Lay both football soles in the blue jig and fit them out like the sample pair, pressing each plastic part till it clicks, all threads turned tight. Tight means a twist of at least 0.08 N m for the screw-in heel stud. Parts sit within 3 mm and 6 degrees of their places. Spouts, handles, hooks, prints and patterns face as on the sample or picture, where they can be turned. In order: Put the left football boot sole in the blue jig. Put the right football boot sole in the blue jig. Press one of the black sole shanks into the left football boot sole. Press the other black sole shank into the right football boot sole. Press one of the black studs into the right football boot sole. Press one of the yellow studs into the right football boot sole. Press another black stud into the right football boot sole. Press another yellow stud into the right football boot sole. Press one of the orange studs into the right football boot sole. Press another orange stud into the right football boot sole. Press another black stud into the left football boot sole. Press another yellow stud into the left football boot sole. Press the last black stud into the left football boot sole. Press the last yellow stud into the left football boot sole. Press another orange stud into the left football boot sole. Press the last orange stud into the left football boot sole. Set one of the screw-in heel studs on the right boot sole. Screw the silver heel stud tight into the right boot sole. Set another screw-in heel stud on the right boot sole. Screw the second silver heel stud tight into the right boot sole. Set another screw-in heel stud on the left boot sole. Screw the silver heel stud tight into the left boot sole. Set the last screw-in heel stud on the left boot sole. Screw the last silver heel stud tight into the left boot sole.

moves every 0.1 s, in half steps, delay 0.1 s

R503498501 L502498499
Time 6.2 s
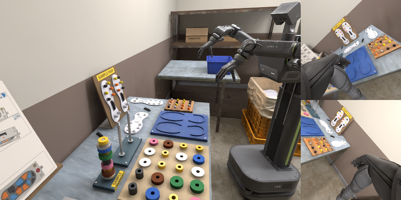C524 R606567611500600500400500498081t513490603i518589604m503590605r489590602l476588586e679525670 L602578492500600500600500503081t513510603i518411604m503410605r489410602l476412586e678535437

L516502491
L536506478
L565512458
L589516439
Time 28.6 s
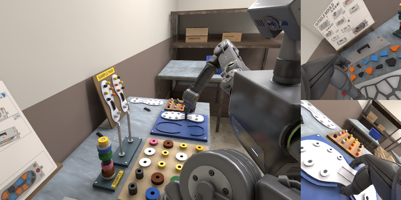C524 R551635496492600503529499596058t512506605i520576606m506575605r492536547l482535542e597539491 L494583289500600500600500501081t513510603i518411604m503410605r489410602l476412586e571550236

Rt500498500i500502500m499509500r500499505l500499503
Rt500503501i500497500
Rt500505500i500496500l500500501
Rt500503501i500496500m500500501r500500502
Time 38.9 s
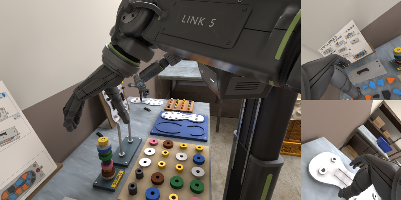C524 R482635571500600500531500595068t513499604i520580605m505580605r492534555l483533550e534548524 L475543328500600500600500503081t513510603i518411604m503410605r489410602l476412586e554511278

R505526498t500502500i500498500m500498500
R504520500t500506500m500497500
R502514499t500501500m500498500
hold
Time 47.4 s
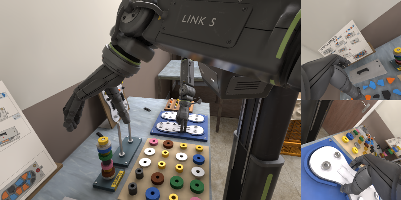C524 R542635464492600502473500404051t513508605i520571605m505572605r491536547l482535543e557535534 L475543328500600500600500503081t513510603i518411604m503410605r489410602l476412586e553510278

hold
hold
hold
R502500499500500500500t503547483i497475495m500477493
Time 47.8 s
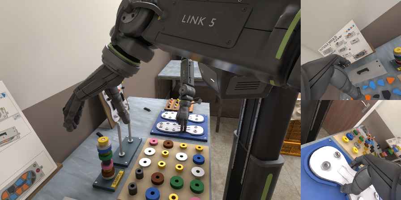C524 R542635464492600502473500404051t513508605i520571605m505572605r491536547l482535543e557535534 L475543328500600500600500503081t513510603i518411604m503410605r489410602l476412586e553510278

R502502499t501521497i499489499m500490498
R502504499t500499500i501500500m499500500
Ri501501500m500501500
Rt501500500i501502500m500502500
Rt501500500i500503500m500503500
Rt500498499i500506500m500505500
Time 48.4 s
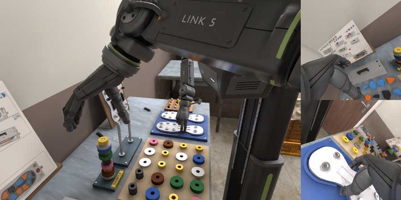C524 R542635464492600502473500404056t513504605i520571605m505573605r491536547l482535543e557535534 L475543328500600500600500503081t513510603i518411604m503410605r489410602l476412586e553510278

Rt500491499i500513500m500509500r500500501l500499501
Rt500492499i500515499r500498505l501498505
Rt500497500i500513498m500503500r500499504l500499503
Rt500503500i500505499r500499506l500500504
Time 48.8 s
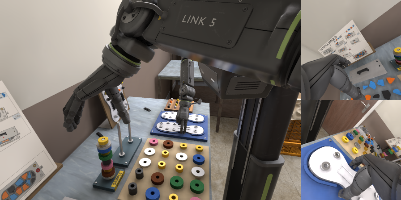C524 R542635464492600502473500404072t513497604i520583605m505581605r491535548l482534544e557535534 L475543328500600500600500503081t513510603i518411604m503410605r489410602l476412586e553510278

Rt500504501i500497501l500500503
Ri500493501m501500500r500499504l501499503
Ri500492501r500500502l501499502
Ri500498500m501499500
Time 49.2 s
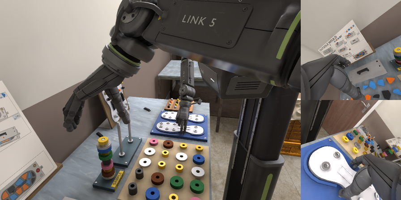C524 R542635464492600502473500404070t513500604i520584605m505581605r491534554l482533549e557535534 L475543328500600500600500503081t513510603i518411604m503410605r489410602l476412586e553510278

Ri500496500m500496500
Rt500514500i499493501m500493500r500500499
Rt501528498i499486501m499487499r500500497l500500498
Rt502534495i499483500m500485498r500500498l501500498
R503496501t502523497i500488500m500492499
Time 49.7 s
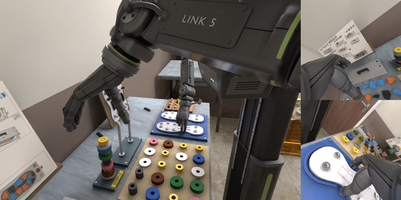C524 R542635464492600502473500404057t512506605i519578606m505574605r491534554l482533549e557535534 L475543328500600500600500503081t513510603i518411604m503410605r489410602l476412586e553510278

R502488499t500507500i500498500m500499500r500500501l501500501
R501472497t500494500i500505500m500505501r500500502
R501456497t500491500i500506500m500506501
R502444499t500490499i500506499m500505500l500500501
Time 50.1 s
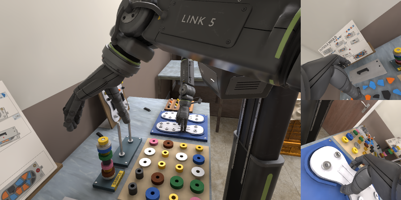C524 R542635465492600502473500404054t513507605i520574606m505575605r491534554l483533548e557534534 L475543329500600500600500503081t513510603i518411604m503410605r489410602l476412586e553510278

R502440499t500494499r500500501
R503452501t500498500i500501500
R503470501t500501500
hold
